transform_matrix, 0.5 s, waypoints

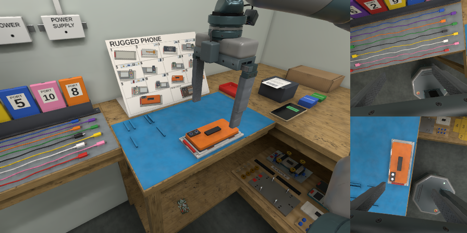R 408 -298 162, 0 0 -100, -100 -6 0, 128. L 554 249 227, 0 0 -100, 0 -100 0, 128. Base. Head -28 34. Camera 132 -42 384, 73 -39 -56, -47 -88 0
right matrix: 0.061 -0.998 -0.002 0.408 -0.998 -0.061 -0.001 -0.298 0.001 0.002 -1.000 0.162; gripper: 0.128
left matrix: 1.000 0.001 -0.002 0.554 0.001 -1.000 0.002 0.249 -0.002 -0.002 -1.000 0.227; gripper: 0.128
base: 0.000 0.000 0.000
head: -0.488 0.594

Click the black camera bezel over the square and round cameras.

done
